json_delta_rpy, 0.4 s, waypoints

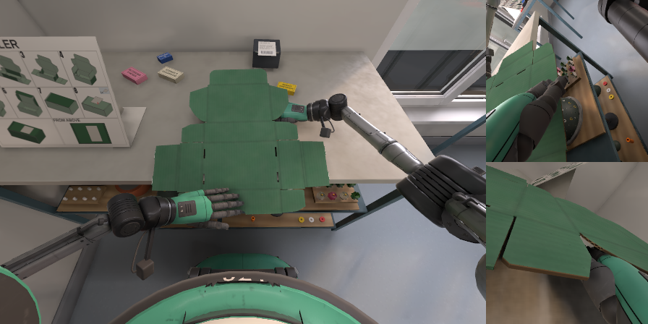R 602 -115 753, 11 42 -90, 26 87 43, 28, tips 55 104 74, 27 141 100, 5 153 102, -18 145 98, -39 120 88. L 282 106 742, 22 -3 -97, -19 98 -8, 30, tips 56 -104 74, 26 -144 97, 4 -153 102, -18 -145 97, -39 -120 88. Base. Head 0 50. Camera 135 0 1267, 53 0 -85, 0 -100 0

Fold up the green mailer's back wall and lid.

{"right": {"position": {"x": 0.4, "y": 0.0, "z": -0.1}, "thumb": {"thumb_x": 0.0, "thumb_y": 0.0, "thumb_z": -0.1}, "index": {"index_x": 0.3, "index_y": 2.6, "index_z": -3.4}, "middle": {"middle_x": -0.6, "middle_y": 0.1, "middle_z": -0.2}, "ring": {"ring_x": 0.1, "ring_y": -0.8, "ring_z": -0.1}, "little": {"little_x": -0.7, "little_y": 2.7, "little_z": -3.6}}, "left": {"position": {"x": 29.0, "y": -1.0, "z": 36.0}, "rotation": {"roll": -1.9, "pitch": 9.3, "yaw": 7.3}, "grip": 0.30, "thumb": {"thumb_x": 0.0, "thumb_y": 0.2, "thumb_z": 0.2}, "middle": {"middle_x": 0.5, "middle_y": 0.4, "middle_z": 0.0}, "ring": {"ring_x": 0.1, "ring_y": 0.1, "ring_z": 0.0}, "little": {"little_x": -0.6, "little_y": -2.5, "little_z": -3.3}}, "base": {"forward": -0.2, "left": 0.0, "turn_left": 0.1}}
